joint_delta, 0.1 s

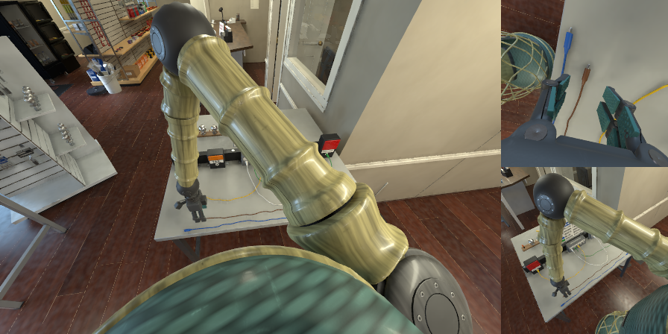R joints 120 -13 18 112 -54 -12 1, 593 15 65, 1 -1 -100, 95 -30 1, 60. Torso joints 844. Base. Camera 122 -34 842, 61 -29 -74, -43 -90 0

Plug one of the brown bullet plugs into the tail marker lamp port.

R492494495495500506502468 B500500500
